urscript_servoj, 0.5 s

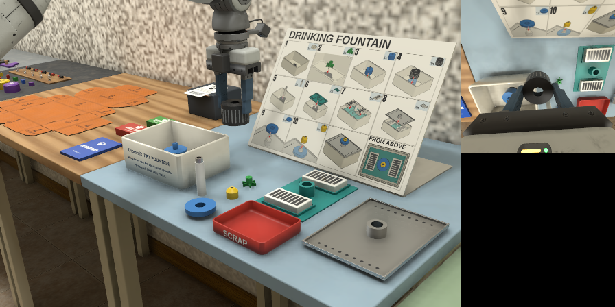R joints -13 50 58 1 73 2, 734 159 146, -1 1 -100, 19 -98 -1, 58. Torso joints 497. Camera 150 -690 444, 52 77 -37, 82 -57 -6
servoj([-0.2287, 0.8725, 1.0039, 0.0089, 1.2752, 0.0332])
rq_move(122)
set_torso([0.497])

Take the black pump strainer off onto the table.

servoj([-0.1668, 1.0572, 0.8784, 0.0056, 1.2120, -0.0282])
rq_move(145)
